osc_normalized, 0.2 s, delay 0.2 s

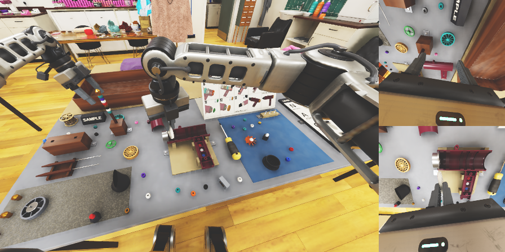R 396 73 158, 9 5 -99, 47 -88 0, 7. L 564 404 154, 1 -34 -94, 99 12 -3, 75. Base. Head 1 47. Camera 119 2 455, 68 2 -73, 2 -100 0

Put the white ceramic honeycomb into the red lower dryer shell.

[0.101, 0.015, -0.096, -0.017, 0.046, -0.105, 1.00, 0.028, -0.050, -0.122, 0.001, -0.011, 0.054, -0.37, 0.000, 0.000, 0.000, 0.000, 0.000]
